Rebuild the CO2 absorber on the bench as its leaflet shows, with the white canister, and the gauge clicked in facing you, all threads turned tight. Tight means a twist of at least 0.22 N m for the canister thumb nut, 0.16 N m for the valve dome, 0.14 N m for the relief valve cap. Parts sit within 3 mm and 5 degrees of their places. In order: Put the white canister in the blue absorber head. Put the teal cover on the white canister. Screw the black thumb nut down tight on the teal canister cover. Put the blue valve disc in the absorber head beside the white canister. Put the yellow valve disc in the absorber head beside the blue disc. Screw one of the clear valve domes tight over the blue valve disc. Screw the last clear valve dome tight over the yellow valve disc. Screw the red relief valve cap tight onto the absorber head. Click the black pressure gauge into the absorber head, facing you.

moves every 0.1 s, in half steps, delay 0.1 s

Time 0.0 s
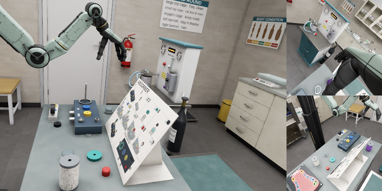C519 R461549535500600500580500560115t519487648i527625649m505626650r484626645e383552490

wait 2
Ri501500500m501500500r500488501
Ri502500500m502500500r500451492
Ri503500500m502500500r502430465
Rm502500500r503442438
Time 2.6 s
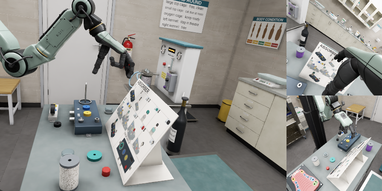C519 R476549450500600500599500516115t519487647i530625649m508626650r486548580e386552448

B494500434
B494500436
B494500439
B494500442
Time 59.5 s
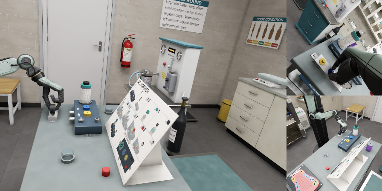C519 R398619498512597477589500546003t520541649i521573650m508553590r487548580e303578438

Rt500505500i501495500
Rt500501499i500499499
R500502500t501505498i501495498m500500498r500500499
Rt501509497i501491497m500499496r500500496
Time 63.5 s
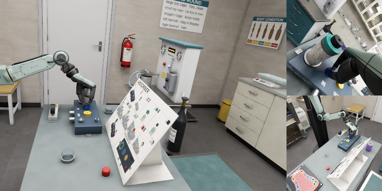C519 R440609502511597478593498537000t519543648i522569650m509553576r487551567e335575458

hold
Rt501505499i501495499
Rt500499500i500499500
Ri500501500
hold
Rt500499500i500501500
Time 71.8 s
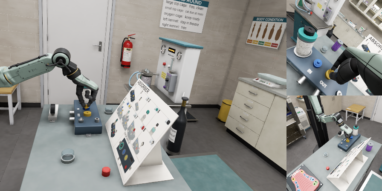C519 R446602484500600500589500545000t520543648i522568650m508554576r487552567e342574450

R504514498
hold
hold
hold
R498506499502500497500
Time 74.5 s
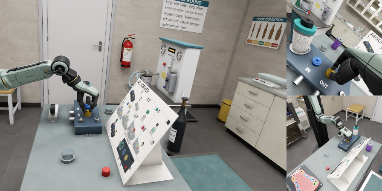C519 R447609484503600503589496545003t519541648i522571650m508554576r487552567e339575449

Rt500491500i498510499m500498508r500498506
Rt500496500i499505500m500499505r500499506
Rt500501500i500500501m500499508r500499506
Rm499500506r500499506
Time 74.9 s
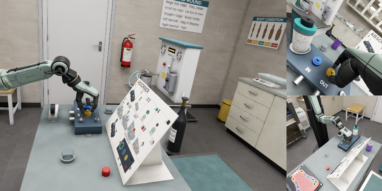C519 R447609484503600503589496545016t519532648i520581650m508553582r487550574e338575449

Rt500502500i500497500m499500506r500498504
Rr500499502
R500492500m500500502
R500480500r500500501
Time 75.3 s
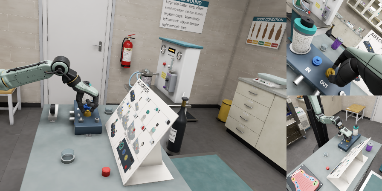C519 R447609484503600503589496545012t519534648i520578650m508552589r487548579e338575449

R500472500
R500472500
R500478500
hold
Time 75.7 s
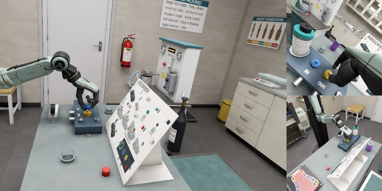C519 R446603484503600503589496545012t519534648i520578650m508552589r487548580e340574450

hold
hold
Rt500499500i500502500m500500501
Rt500489502i500514502m499501513
Rt500473503i504530502m498516539
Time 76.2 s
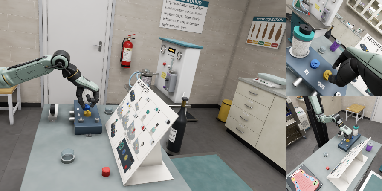C519 R446603484503600503589496545013t519533648i520579650m508552590r487548580e340574450

Rt500462500i508539499m498551555
Rt500465497i505531497m499566543
Ri506517497m502552518
Rm503528502
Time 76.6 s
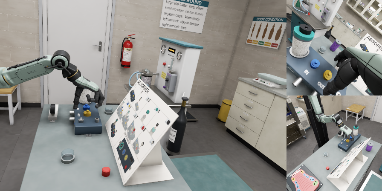C519 R447603484503600503589496545104t519492649i527622650m506609650r487548580e340574450

hold
hold
hold
R502488504500498500500t500508501i501497501m500497500
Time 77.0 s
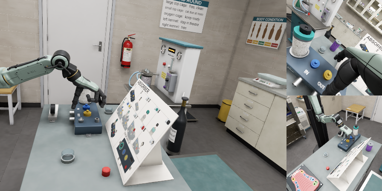C519 R447603484503600503589496545115t519487647i530625649m508626650r487548580e340574450

R507478510500496500500t500511501i501493501m500493500
R517484527500490500500t500513501i500491501m500490500
R525498543499482502500t500511500i500490500m500489500
R531504552497478500500t500510500i500491499m500489500
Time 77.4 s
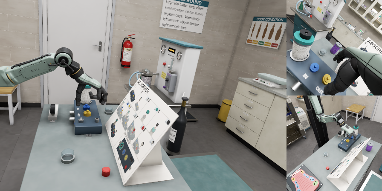C519 R449600488502600503586497550097t519500649i531616651m508617650r487548580e344573451

R532508558498478499500t500510500i500491499m500490500
R534508559500478500500t500511500i500491500m500490500
R532508558499478502500t500510500i500490500m500490500
R534508559500478500500t500503500i500490500m500489500
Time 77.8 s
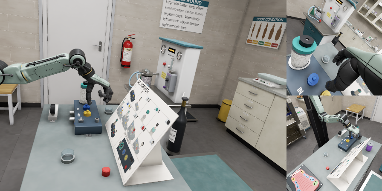C519 R456602501501600501577498564071t519513649i531604650m508603650r487548580e354569455

R534508559500476500500t500502500i500496500m500495500
R534508559500476500500t500502500i500496500m500496500
R533510556500478500500i500498500r500500499
R529520551500480500500t500499500i500499500r500500499
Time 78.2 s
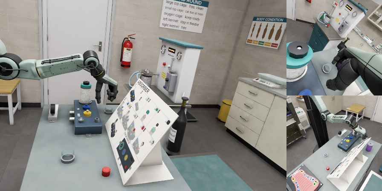C519 R464604514500600500564500577059t519517649i531596650m508595650r487548580e366561461

R526528546500482500500t500500499i500499500r499500500
R516532529500488500500t500501500r500500501
R507532510t500501500
R500522500
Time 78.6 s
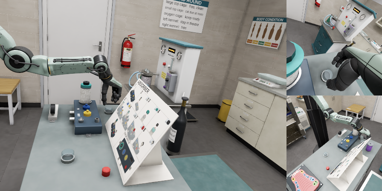C519 R468611522499600499555501584058t519518649i531594650m508594650r486548580e375553466

hold
hold
hold
R500510500
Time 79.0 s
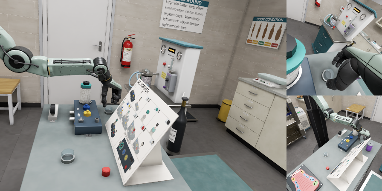C519 R468612522500600500555500584058t519518649i531594650m508594650r487548580e375553466

R500522500501500498500
R500532500
R500538500
R500532500
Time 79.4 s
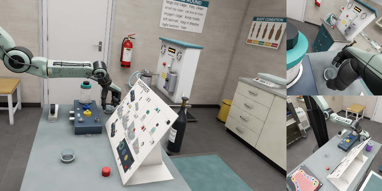C519 R468617522500600500555500584057t519518649i531594650m508594650r487548580e375553466

R500522500
R500510500
hold
hold
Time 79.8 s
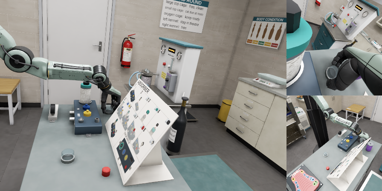C519 R468621522500600500555500584057t519518649i531594650m508594650r487548580e375553466

hold
Rt500502500i500498500m500498500
Rt500505500i500495500m500495500
Ri500495500m500495500
Rt500504500i500495500m500495500
Rt500504500i500495500m500495500
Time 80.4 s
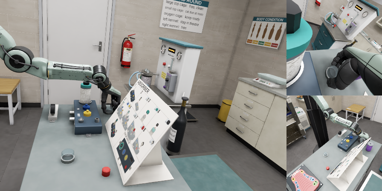C519 R468621522500600500555500584048t520522649i531590650m508590650r487548580e375553466

Ri500495500m500495500
Rt500504500i500495500m500495500
Rt500504500i500495500m500494500
Rt500503499i500498499m500498499
Rt501512498i499495499m500495498r500500497
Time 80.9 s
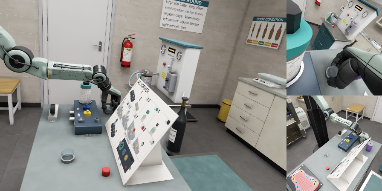C519 R468621522500600500555500584040t519525649i531583650m508583651r487548580e375553466

Rt502521495i499492498m500492496r500500496
Rt502523494i499490497m500490496
R500498500t502523494i499488497m499488496r500500496
R500486500t502522495
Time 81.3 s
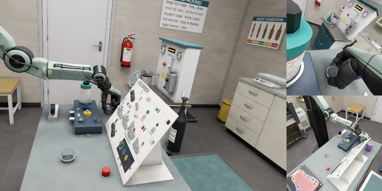C519 R468621522500600500555500584037t520527648i531583650m508583649r487548576e375553466

R500470500r500500497
R495450496r500501497
R489438492500498500500
R469444478500494500500m500489497r500501497
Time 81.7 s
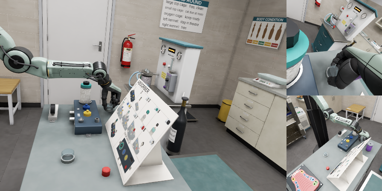C519 R468613522501600500555499584037t520527648i531583650m507583649r487549572e373555465

R450454463500490500500
R434462452499488502500r500501497
R425460443499486502500
R424462445499486502500
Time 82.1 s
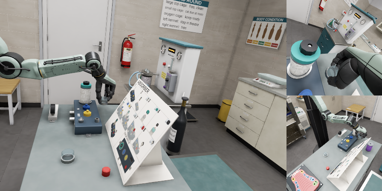C519 R458604515501600500549499587037t520527648i531583650m508583650r487550569e366561461

R431466449500488503500r500501499
R444480462499490504500
R461494472498492503500
R479516485
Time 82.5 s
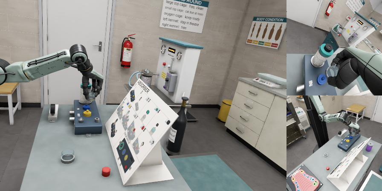C519 R442596503501600500541499591037t520527648i531583650m508583650r487551567e355568455

R490538493500498503500
R497542498
R501536498
R501522498
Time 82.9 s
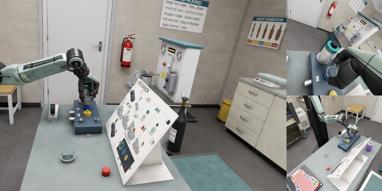C519 R440603502500600501540499592037t520527648i531583650m508583650r487551567e352569454

hold
hold
hold
R500502500498500499500
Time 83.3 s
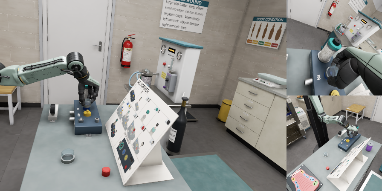C519 R440605502500600500540499592037t520527648i531583650m508583650r487551567e352570454

R498506499
R497508500
R500508500
R500504500
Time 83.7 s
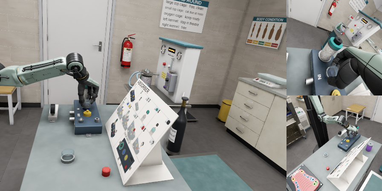C519 R440607502501600500540500592037t520527648i531583650m508583650r487551567e351570454

hold
R500500500
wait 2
R500506500
R500514500500502500500
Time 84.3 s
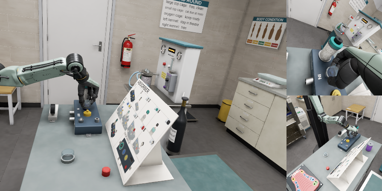C519 R440607502501600500540500592037t520527648i531583650m508583650r487551567e351570454

R500512500500516500500
R500502500501532498500
R500502500498550499500
R500502500498562499500
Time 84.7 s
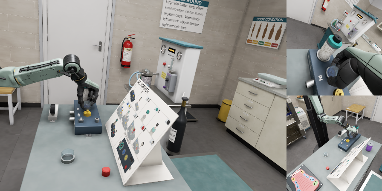C519 R440609502501600500555500584037t520527648i531582650m508583650r487551567e348571453

R500502500500566500500
R500500500500566500500
R500500500500548500500
R500500500500520497500
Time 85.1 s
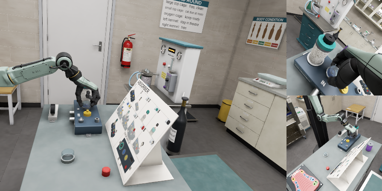C519 R440609502500600500587500549037t519527648i531582650m508583650r487551567e339574454

hold
R500498500500500500500
hold
hold
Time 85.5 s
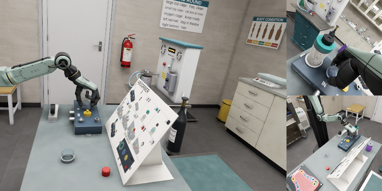C519 R440609502501600499589499545037t519527648i531582650m508583650r487551567e338575455

R501496506t501511498i499495499m500495498
R504494515t500499500i500501500m500500501
R508494526500500503500m500501500
R514494535
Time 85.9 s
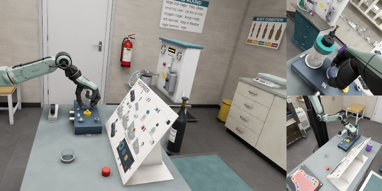C519 R441608504500600500589500545043t517521649i531582650m508583650r487551567e339574456

R518496536t502504499i500502500m500502499
R522496534t501506499i500502500m500502500
R530498527t499504499i500506500m500506500r500499501
R535498516t497502499i500508500m500508500r500498506
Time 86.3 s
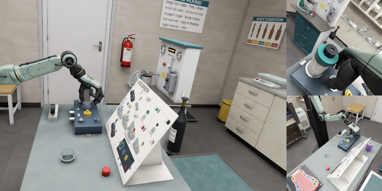C519 R444608511499600499589501545048t522518649i531585650m508585650r487551567e343573459

R536498504r500497508
R536498494t495502500r500498508
R535498483t493501500r500500506
R530500472t491500500r500500504
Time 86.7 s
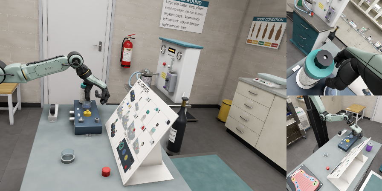C519 R451608512499600500589501545052t525521648i531592650m508592650r487548576e349570461

R519502464t490497500
R508504459t491494500
R495504459t494490500
R484502464t497489500
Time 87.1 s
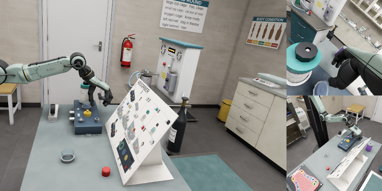C519 R455608504500600500589500545049t514525648i531592650m508592650r487548579e351569459

R474504471t500489501
R470502480t503491501
R467502491t504495501
R466500500t505498500
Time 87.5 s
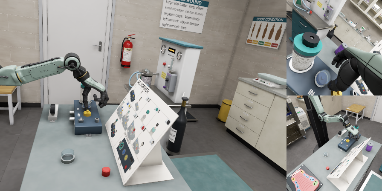C519 R449608500500600500589500545060t514514649i531592650m508592650r487548579e345572456

R467502511500500500500t505500500
R473500520t505502500
R477500515t504503500
R483500503t503505500
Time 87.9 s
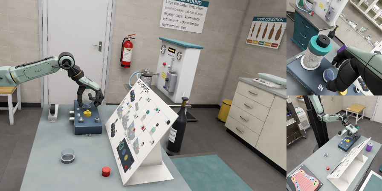C519 R443608503500600500589500545059t520514649i531592650m508592650r487548579e340574456

R488502496t501504500
Rt499504500
hold
hold
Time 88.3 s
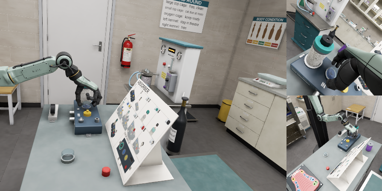C519 R441608502500600500589500545054t520519649i531592650m508592650r487548579e339574455

hold
R503498502
R506498505
R505500511
R501500518
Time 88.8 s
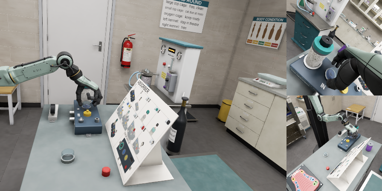C519 R442608503500600500589500545056t519518649i531592650m508592650r487548579e340574456

R503500527
R510500534t501505500
R520500534t501506500
R529500528t500508500
